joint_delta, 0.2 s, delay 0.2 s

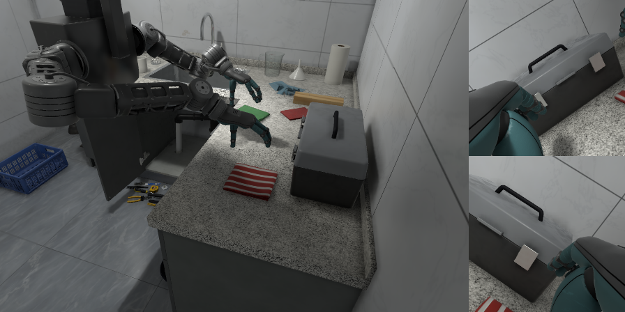R joints 97 47 -103 104 -139 49 -104, 653 -141 164, 29 12 -95, 95 10 30, 96, tips 15 -12 123, 21 106 124, 4 106 125, -13 107 122. L joints 37 42 -37 127 26 -79 48, 547 143 170, 29 -12 -95, -95 11 -30, 96, tips 15 12 123, 21 -106 124, 4 -106 125, -13 -107 122. Torso joints 399. Base. Camera 836 -886 632, -25 79 -57, 95 32 3

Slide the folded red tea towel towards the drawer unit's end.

R446567499508394407529500 L526367419368375582507500 B500500500
